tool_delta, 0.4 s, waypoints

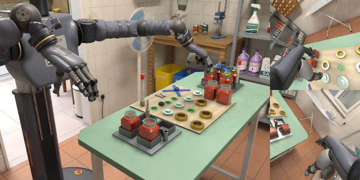R -167 270 625, 0 100 0, 96 0 -28, 96, tips 15 -12 123, 21 106 124, 4 106 125, -13 107 122, -28 104 102. L 286 377 1092, -1 100 0, -98 -1 18, 60, tips 15 -9 124, 24 -84 125, 6 -84 126, -10 -41 66, -22 -39 60. Base. Camera 557, 0 39 92, 100 1 0

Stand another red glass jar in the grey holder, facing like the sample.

R500500500 L430437527501500490501t500500500i500500500m500500500r500500500l500500500 B500500500
